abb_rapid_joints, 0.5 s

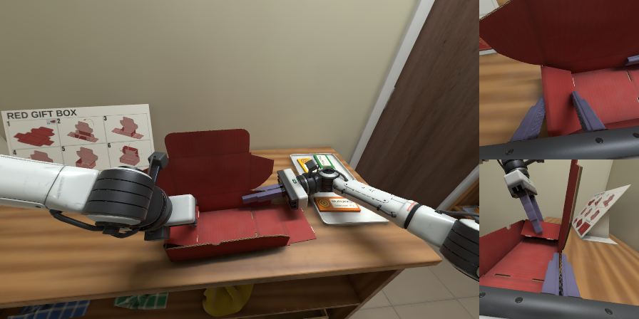R joints 55 42 -69 68 -27 66 -99, 528 -84 45, 0 99 -16, 100 0 0, 2. L joints 116 31 -117 127 -110 66 -80, 452 98 59, 47 -5 -88, -2 -100 4, 55. Torso joints 284. Base. Camera 157 -12 451, 81 -11 -57, -14 -99 0
T_ROB_R: MoveAbsJ [55.5,42.3,-68.6,67.9,-27.1,65.7,-98.9], vmax, fine, tool0;
T_ROB_R: g_MoveTo 2.5;
T_ROB_L: MoveAbsJ [116.1,31.2,-117.3,126.7,-110.0,66.1,-80.1], vmax, fine, tool0;
T_ROB_L: g_MoveTo 54.5;
Set_torso [284.2];
Set_base [0.0,0.0,0.0];

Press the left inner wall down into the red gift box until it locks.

T_ROB_R: MoveAbsJ [55.4,42.4,-68.7,68.1,-27.4,65.4,-98.9], vmax, fine, tool0;
T_ROB_R: g_MoveTo 0.3;
T_ROB_L: MoveAbsJ [112.2,28.2,-122.8,131.1,-126.0,69.6,-68.2], vmax, fine, tool0;
T_ROB_L: g_MoveTo 34.3;
Set_base [-0.1,0.1,0.0];
